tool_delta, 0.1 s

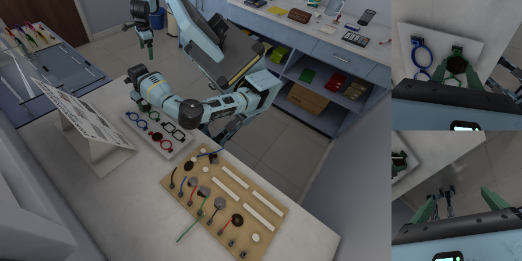R -228 589 961, 0 100 0, -52 0 86, 110. L -220 755 716, 0 100 0, 67 0 74, 45. Base. Camera 793, 5 80 60, 100 -6 0

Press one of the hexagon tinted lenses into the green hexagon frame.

R500500500 L500500501500500500495
